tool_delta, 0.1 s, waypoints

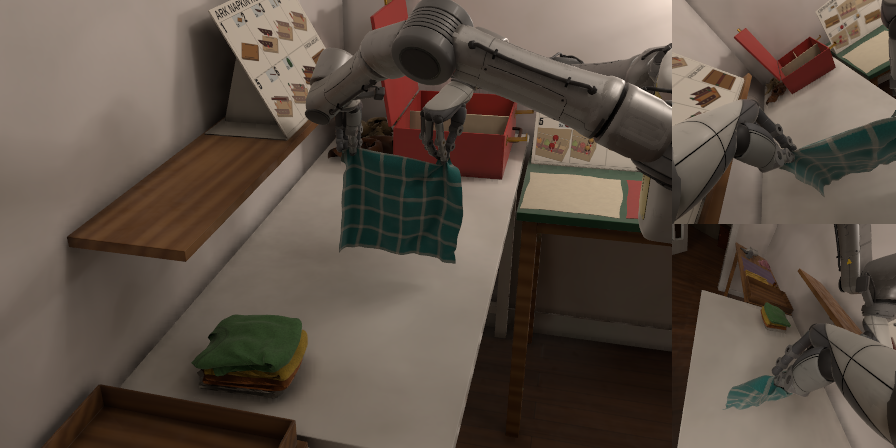R 202 595 1498, -5 100 -3, -82 -6 -57, 0, tips 18 45 134, 27 58 136, 4 52 135, -11 51 132. L 13 595 1556, 1 100 5, -13 5 -99, 0, tips 18 -45 134, 27 -54 136, 3 -52 134, -11 -50 131. Base. Camera 888, -2 45 89, 100 4 0

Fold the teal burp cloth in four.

R500500500499499500500t506540477i492474487m501489493r500501500 L500499501501500499500t506460477i491526487m503510494r500499500 B500500500
